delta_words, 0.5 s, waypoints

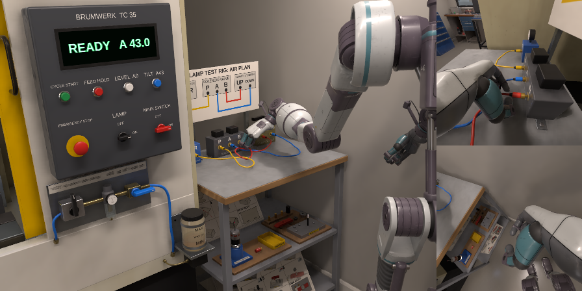R 610 555 1495, -76 66 1, 47 54 69, 15, tips 24 33 133, 26 83 135, 8 55 93. L 100 610 1938, -43 86 28, 57 2 82, 7, tips 23 -39 133, 27 -77 135, 9 -55 87. Base. Camera 645, -2 29 96, 100 5 0

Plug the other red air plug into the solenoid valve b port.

R right 0 open 1t500500500i500500501m500500500 L left 1 away 2 tipaway 0 close 7t502495500i501505501m500501506 B500500500
